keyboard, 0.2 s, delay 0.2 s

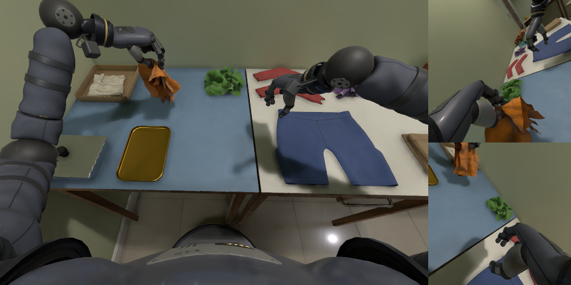R 190 392 379, 0 100 0, -42 0 91, 40, tips 15 19 124, 23 74 125, 6 74 125, -10 40 66, -21 39 59. L -173 321 487, 25 95 19, -83 31 -46, 0, tips 15 -41 123, 24 -53 125, 6 -53 125, -10 -43 56, -22 -42 51. Base. Head 0 57. Camera 515, 0 84 54, 100 0 0

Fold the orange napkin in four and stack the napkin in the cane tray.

R> x1 L> a30 r1 w15 i1 q5 l3
